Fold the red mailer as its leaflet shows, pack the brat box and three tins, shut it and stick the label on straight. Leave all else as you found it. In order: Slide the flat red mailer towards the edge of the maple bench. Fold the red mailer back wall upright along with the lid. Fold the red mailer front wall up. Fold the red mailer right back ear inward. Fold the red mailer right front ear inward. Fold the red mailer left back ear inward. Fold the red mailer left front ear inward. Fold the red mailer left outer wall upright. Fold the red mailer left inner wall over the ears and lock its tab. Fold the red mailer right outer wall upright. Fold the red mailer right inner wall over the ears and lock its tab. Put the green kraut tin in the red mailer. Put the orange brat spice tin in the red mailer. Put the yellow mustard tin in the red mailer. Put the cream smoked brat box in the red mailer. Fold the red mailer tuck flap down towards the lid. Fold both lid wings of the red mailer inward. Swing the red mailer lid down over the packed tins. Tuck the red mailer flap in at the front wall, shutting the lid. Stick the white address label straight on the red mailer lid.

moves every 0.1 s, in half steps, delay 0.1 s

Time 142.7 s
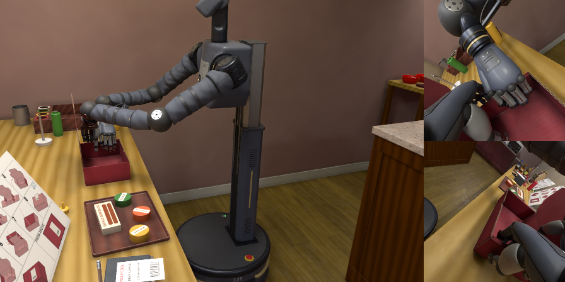C523 R390667632501600496536496407003t515540622i521558625m505559625r488559620l473561608e428622714 L375659619500600500537500407073t515497624i521409626m504409625r488409621l472407608e455611570

L499500499
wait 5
Rt507534480i499481492
hold
hold
hold
hold
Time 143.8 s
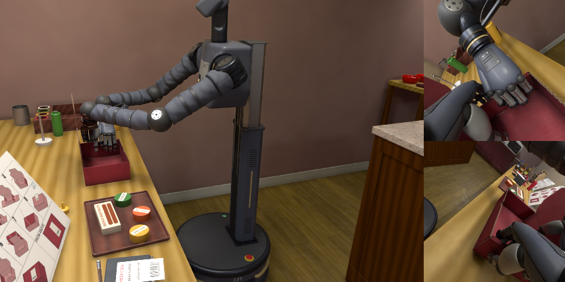C523 R389667632501600496536496407003t516540623i524557625m505559625r488559620l473561608e428622714 L375659618500600500537500407073t515497624i521409626m504409625r488409621l472407608e455611570

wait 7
Rt507535480i496480491r501494498
hold
hold
hold
Ri493479490
hold
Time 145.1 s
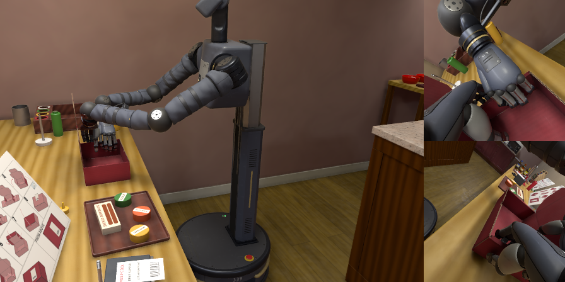C523 R389667632501600496536496407003t518539623i526557625m505558625r488559620l473561608e428622714 L375659618500600500537500407073t515497624i521409626m504409625r488409621l472407608e455611570

hold
Ri496480491r500494497
hold
hold
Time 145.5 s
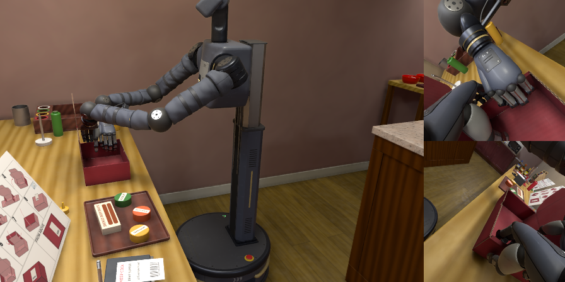C523 R389667632501600496536496407003t517540623i526557625m505558625r488559620l473561608e428622714 L375659618500600500537500407073t515497624i521409626m504409625r488409621l472407608e455611570

Ri493479490r500495498
hold
hold
Ri497480491
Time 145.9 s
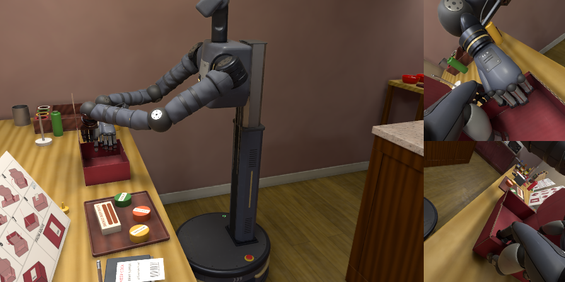C523 R390667632501600497536496407003t516540623i523558625m505558625r488559620l473561608e428622714 L375659618500600500537500407073t515497624i521409626m504409625r488409621l472407608e455611570

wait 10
Rt505534480m500491496r501494497
hold
hold
L500484503
L502468506
L502462506500502500500
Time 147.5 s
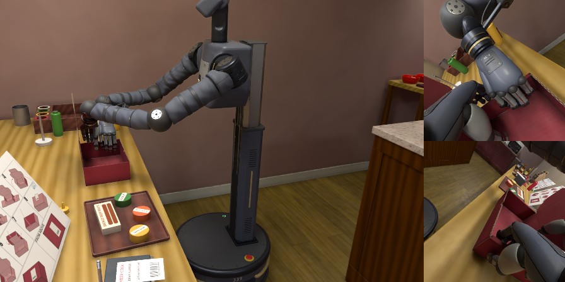C523 R390667632501600497536496407003t516540623i523558625m504558625r488559620l473561608e428622714 L375656619500600500537500407073t515497624i521409626m504409625r488409621l472407608e455610570

L503468503
L501480501
hold
hold
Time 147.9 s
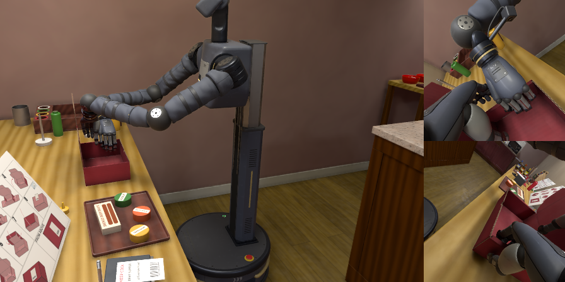C523 R390667632501600497536496407003t516540623i523558625m504558625r488559620l473561608e428622714 L376651619499600499536500407073t515497624i521409626m504409625r488409621l472407608e455609569

hold
hold
L499500499
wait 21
Lt500491500i500506499m500508500r500508500l500511501
Lt500487500i500510499m500512500r500512500l500515501
Lt500487500i500511500m500512500r500512500l500513500
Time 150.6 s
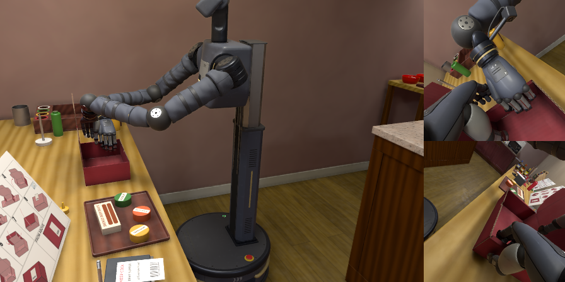C523 R390667632501600497536496407003t516540623i523558625m504558625r488559620l473561608e428622714 L375651619500600500536500407064t515493624i521413625m504414625r488414622l472415609e455609568

Lt500489500i500513500m500512500r500512500l500510500
Lt500490500i500512500m500511500r500511500l500506500
Lt500498500i500501500m500501500r500505500l500501500
Lt501484497i500507499m500504499r500503500l500501500
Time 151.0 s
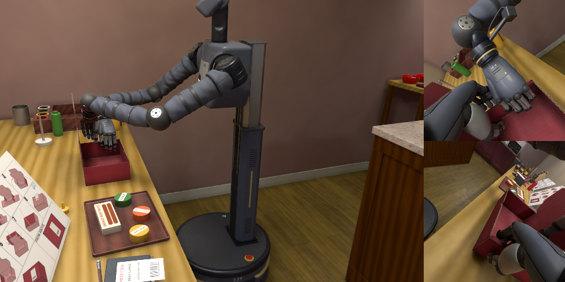C523 R390667632501600497536496407003t516540623i523558625m504558625r488559620l473561608e428622714 L375651619500600500536500407035t515478624i521429625m504429625r488429622l472427609e455609568

Lt500497500i500503500m500502500
Lt500497500m500502500
Rt504534480i497479490m500490495r501495498 Lt502484495i500510498m501506499
Lt501497500i500502500m500501500
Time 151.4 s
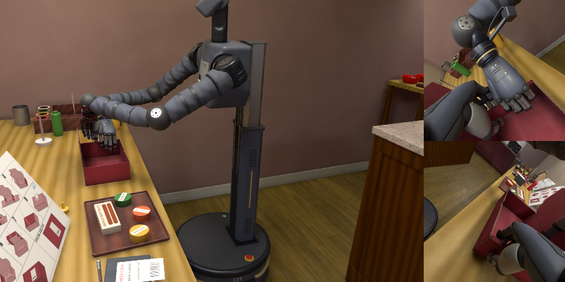C523 R390667632501600497536496407003t516540623i523558625m504558625r488559620l473561608e428622714 L375651619500600500536500407026t515472624i521432625m504430625r488430622l472428609e455609568

Rt504534481i498480491 Lt500507502i500497501
Rt506534481i500482493m501490495 Lt499512503
hold
hold
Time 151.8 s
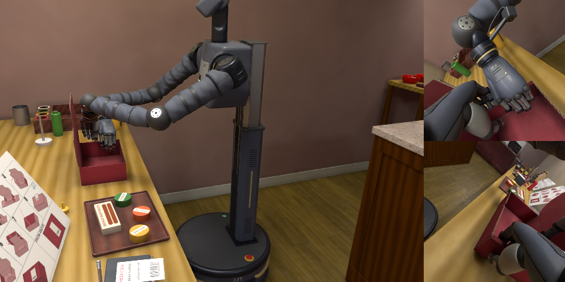C523 R390667632501600497536496407003t514540622i517558625m504558624r489558620l473561608e428622714 L375651619500600500536500407027t515474624i521432626m504432625r488430622l472428609e455609568

L496502504501504499500
L493506507501508499500
L493512507500506500500
L496520504500504500500
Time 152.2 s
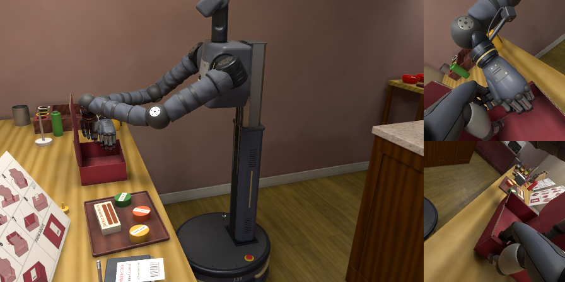C523 R390667632501600497536496407003t515540622i518558625m504558624r489558620l473561608e428622714 L375651620500600500533500406028t515475624i521431626m504431625r488430622l472428609e454608570

L499524501
L500526497
L502534493
L502542490
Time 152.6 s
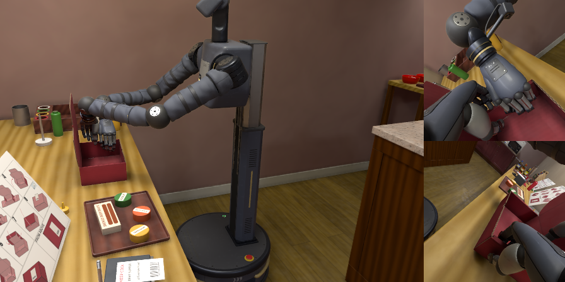C523 R390667632501600497536496407003t515540622i518558625m504558624r489558620l473561608e428622714 L374654621499600502532502405027t515475624i521433625m504432625r488430622l472428609e453608572

L502542490i500496501m500499501
hold
Li500495502m500498502
Li501494502m501497502
Rt505530484i502482493m501491495r500496498l500500501 Li501493503
Rt504523490i502487495m500493497r499497499l500501501 Li500492503
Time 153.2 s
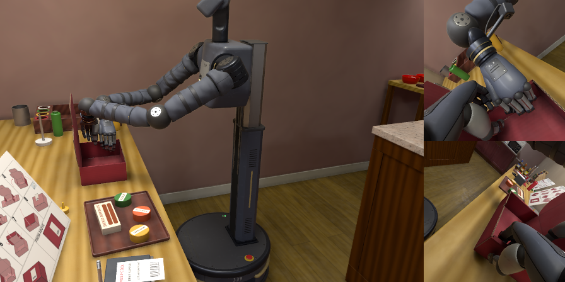C523 R390667632501600497536496407003t514540622i518558625m504558624r489558620l473561608e428622714 L374654621498600503532504405026t515475624i521434624m504433624r488430622l472428609e453609572

Rt503515494i502491497m500495498r499498499 L504542489i500492503m500496503
Rt502509497i501494498m500497499r500499499l500499500 Li500491503
Rt502506498i500495499
Rt501505499i500496499m500498499r500501500 Li500491502
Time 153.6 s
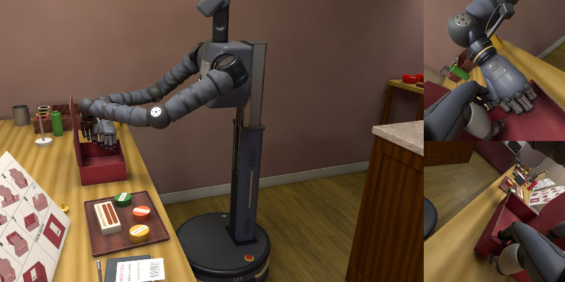C523 R390667632501600497536497407005t515539623i520559625m504559625r488559619l473562609e428622714 L374654621498600504532504405028t515475624i521433625m505431625r488430622l472428609e453609572

Rt501504499m500499499r500502501 Li500491502m499497502
Rt501504499r499504502 Li500490502
Rt502503499i500497499
Rt501502499i500498499r500501501 Li500490502
Rt500501500i500499500m500499500r501499499 Li500490502
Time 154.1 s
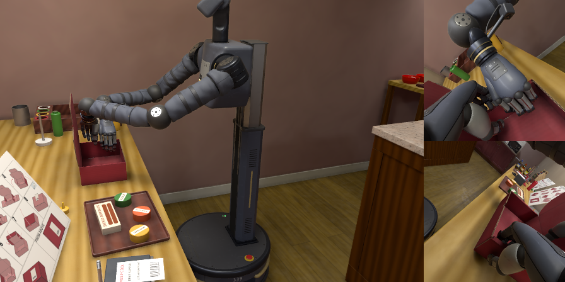C523 R390667632501600497536497407006t514538623i520559625m504559624r487562621l473561609e428622714 L374654621498600504531504405028t515475624i521433625m504430625r488430622l472428609e454609572

Rt500499500i500501500m500501500l500501500 Li500489502
Rt500498500i500502500m500503500r500501499l500503500
Rt500497500i500503500m500504500r500503500l500504500 Lm500498502
Rt500496500i500504500m500505500r500504500l500505500 Li500489502
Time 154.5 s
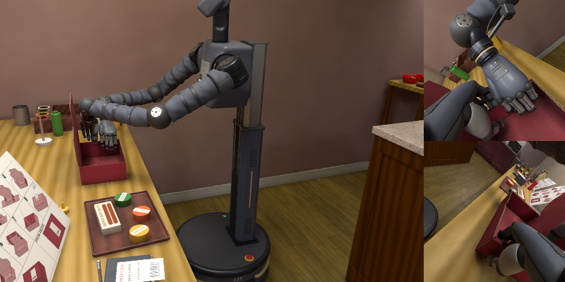C523 R391668632501600497536497407010t514536623i520561625m504561624r488562620l473563609e429623714 L374654621498600504531504405029t515475624i521432625m504430625r488430622l472428609e454609572

R494504500t501493501i500506500m500505501r500506501l500506500 Lm500499501
Rt501493501r499503501
Li501488502
Rm500501500 Lm500500501
